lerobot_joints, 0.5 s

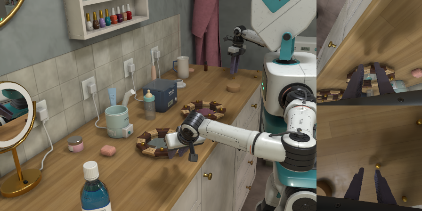R joints 90 102 -77 68 -94 96 0, 263 -743 60, 10 -5 -99, -56 -83 -1, 29. L joints 96 84 -95 110 -65 58 -40, 467 289 63, 33 -55 -76, 86 51 0, 29. Torso joints 395. Base. Camera 276 1338 715, 21 -90 -39, -98 -21 -5
{"right_j1.pos": 89.5, "right_j2.pos": 101.7, "right_j3.pos": -76.5, "right_j4.pos": 67.9, "right_j5.pos": -94.1, "right_j6.pos": 95.9, "right_j7.pos": -0.1, "right_grip.pos": 22, "left_j1.pos": 96.2, "left_j2.pos": 83.5, "left_j3.pos": -95.0, "left_j4.pos": 109.9, "left_j5.pos": -64.5, "left_j6.pos": 58.1, "left_j7.pos": -40.1, "left_grip.pos": 23, "t1.pos": 395.0, "forward.pos": 0.0, "left.pos": 0.0, "turn_left.pos": 0.0}

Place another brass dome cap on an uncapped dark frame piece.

{"right_j1.pos": 88.3, "right_j2.pos": 99.3, "right_j3.pos": -75.8, "right_j4.pos": 60.8, "right_j5.pos": -96.7, "right_j6.pos": 93.1, "right_j7.pos": 5.0, "right_grip.pos": 22, "left_j1.pos": 96.2, "left_j2.pos": 83.5, "left_j3.pos": -95.0, "left_j4.pos": 109.9, "left_j5.pos": -64.5, "left_j6.pos": 58.1, "left_j7.pos": -40.1, "left_grip.pos": 23, "t1.pos": 395.0, "forward.pos": 0.0, "left.pos": 0.0, "turn_left.pos": 0.0}
